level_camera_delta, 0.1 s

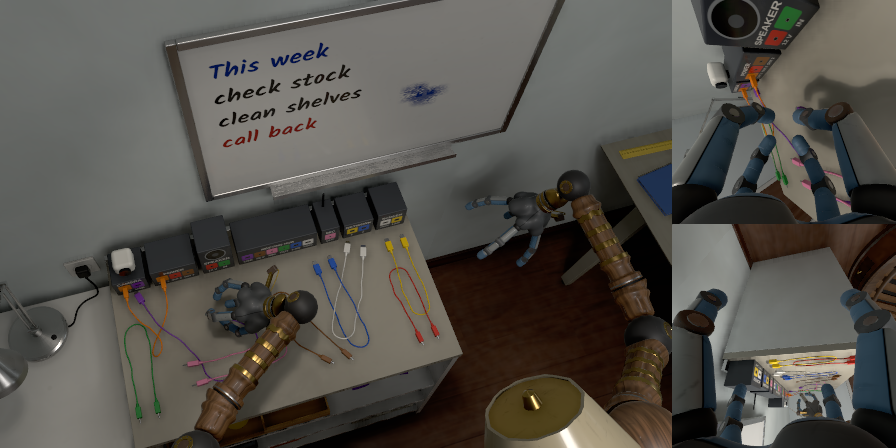R 531 1661 870, -50 86 -6, -52 -36 -77, 195, tips 0 -110 179, 109 0 179, 0 109 179, -109 0 179. L -238 1674 635, -77 61 21, 60 55 58, 42, tips 0 31 179, 31 0 179, 0 -31 179, -31 0 179. Base. Camera 1755, 4 88 47, 100 -4 0

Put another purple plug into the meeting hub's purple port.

R500500500t500500500m500500500r500500500 L505514499499495500501t500500500i500500500m500500499r500500500 B500500500
